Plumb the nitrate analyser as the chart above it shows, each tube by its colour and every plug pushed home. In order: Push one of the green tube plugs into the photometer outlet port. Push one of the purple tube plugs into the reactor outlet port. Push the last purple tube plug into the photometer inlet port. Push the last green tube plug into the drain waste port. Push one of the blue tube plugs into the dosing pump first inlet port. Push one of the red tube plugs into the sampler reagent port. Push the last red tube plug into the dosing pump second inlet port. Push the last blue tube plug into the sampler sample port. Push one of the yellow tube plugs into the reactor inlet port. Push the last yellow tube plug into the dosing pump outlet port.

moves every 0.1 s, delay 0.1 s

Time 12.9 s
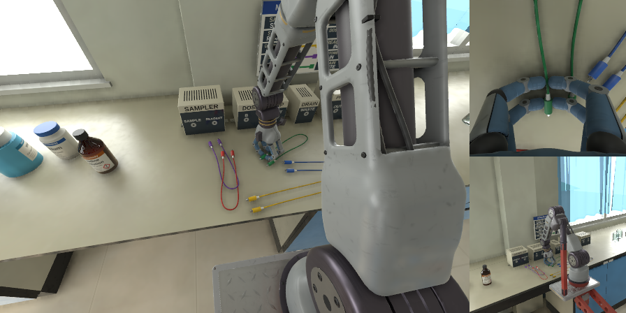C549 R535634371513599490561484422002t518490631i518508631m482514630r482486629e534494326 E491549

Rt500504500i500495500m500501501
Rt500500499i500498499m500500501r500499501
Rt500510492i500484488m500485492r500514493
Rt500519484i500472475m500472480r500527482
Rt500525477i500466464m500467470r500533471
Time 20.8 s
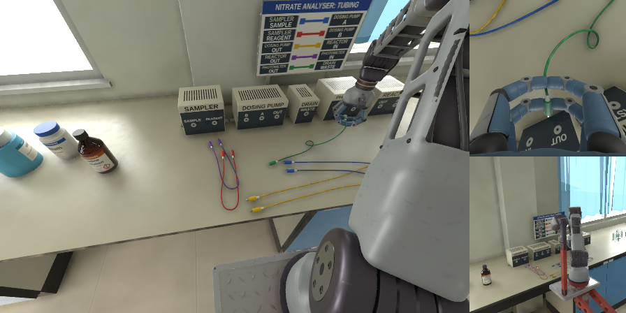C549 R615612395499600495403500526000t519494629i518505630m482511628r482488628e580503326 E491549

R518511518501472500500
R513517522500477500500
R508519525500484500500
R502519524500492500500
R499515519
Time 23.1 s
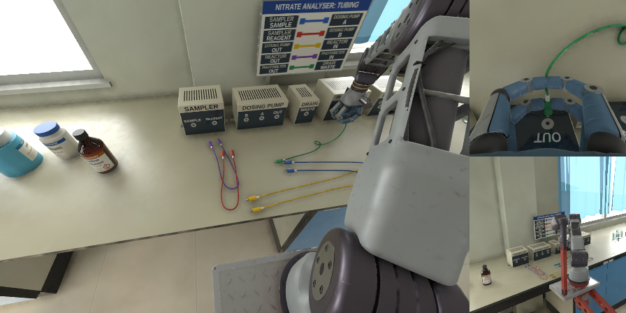C549 R622622412500600499401500485000t519494630i518505630m482511628r482488628e584519337 E491549

R499501505r500533472
R500500504
R499501505
R499500505m500467472
R499500505
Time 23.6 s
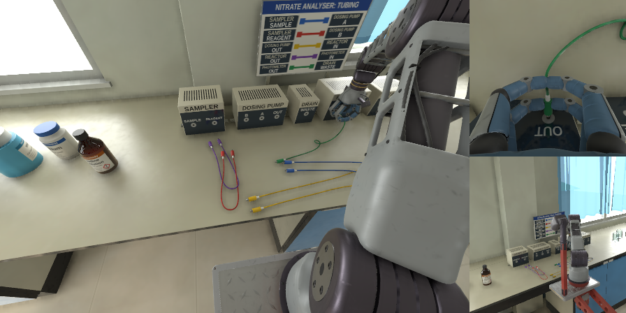C549 R622622415500600499401500485000t519494630i518505630m482511628r482489628e584521339 E491549

R500499505
R499500507
R498500509
R498500510
R498500511
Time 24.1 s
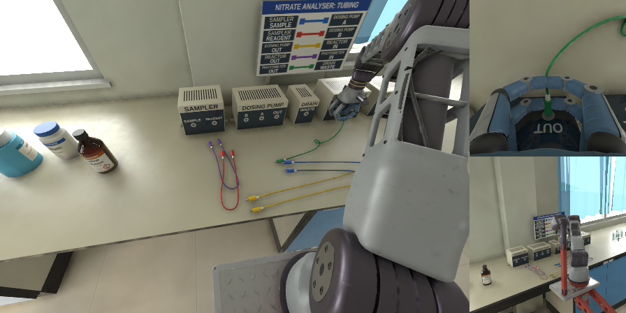C548 R622622417500600499401500485000t519494630i518505630m482511628r482489628e584523340 E491549

R498501511
R498501511
hold
R498500509t499521481i500469470m500470476r500529476
R499500505t499507492i500486487m500484490r500515490
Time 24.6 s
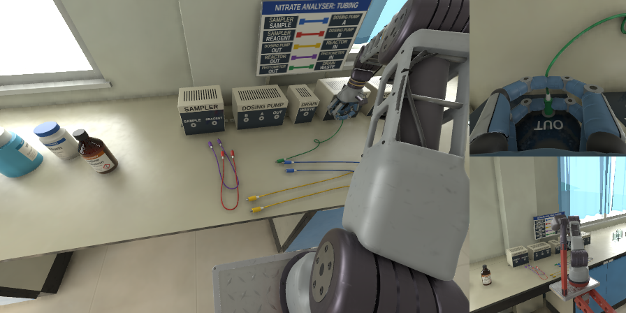C548 R622622418500600500401500485000t519494630i518505630m482511628r482489628e584524340 E491549

R499500503t500489499i500511498m500505500r500494500
R499501503t500481502i500521500m500514502r500486502
R499501502t500480503i500524502m500515502r500484502
Rt500488502i500515502r500488502
R500500498t500498500i500505501m500504501r500496501
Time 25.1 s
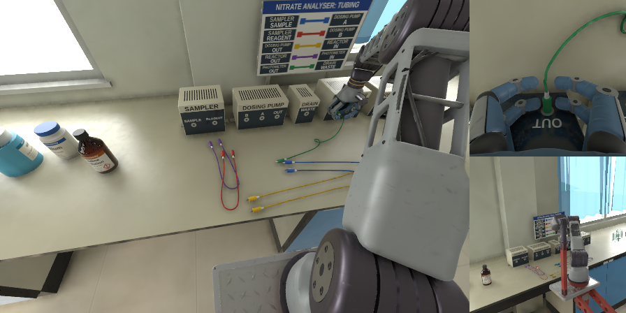C549 R621622418500600500401500485034t519474632i518524630m482524630r482476630e584523340 E491549

Rt500502499i500500501r500500501
Ri500499500m500499500
Ri500499500r500501500
hold
R500494498502500499500t500504500i500496500m500497500r500504500
R501484494506500497500t500502498i500495498m500496498r500505498
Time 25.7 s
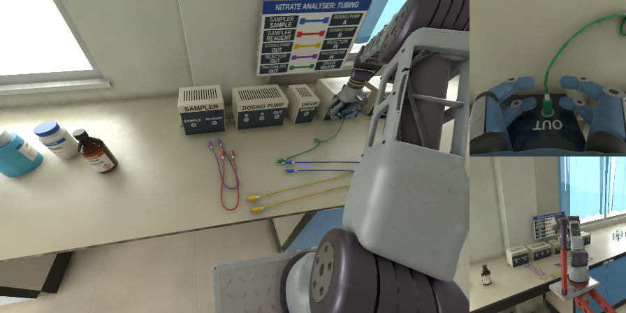C549 R621622418500600500401500485035t519475631i518525631m482525631r482474631e584522339 E491549

R501472488509500495500t500511495i500483492m500483492r500518492
R499464484510500494500t500501500i500498500m500498500r500502500
R488463481510500494500t500502500i500495499m500495499r500505499
R473470480510500495500t500497503i500507504m500506504r500493504
R458481481511500496500
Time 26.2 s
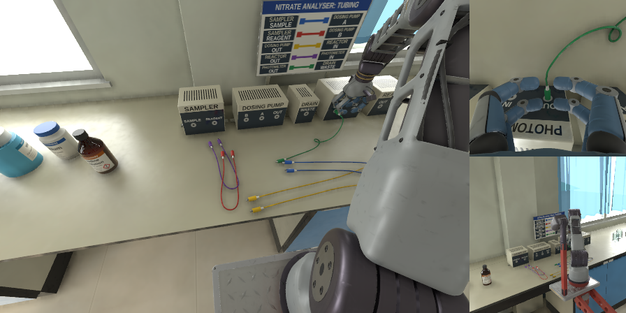C549 R618606411510598516402512486019t519481629i518516628m482516628r482484628e575498324 E491549

R449492483511500497500t500498501
R446499484510500499500i500502501
R445502485509500500500
R445501485508499501500
R445501485506499502500
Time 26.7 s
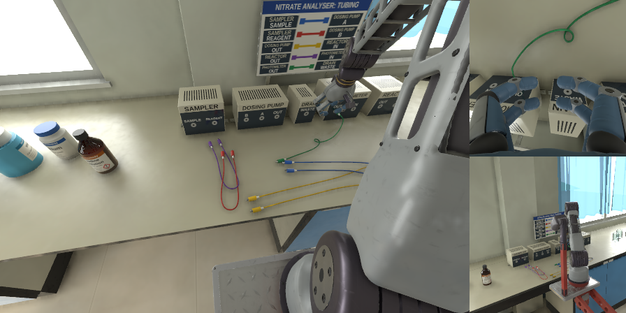C549 R591603403513593534402518489026t519479630i518521631m482521630r482479631e560484312 E491549

R446501486503499503500
R446501487500499504500
R446501486499499505500
R446501486498499505500
R446501487497499505500
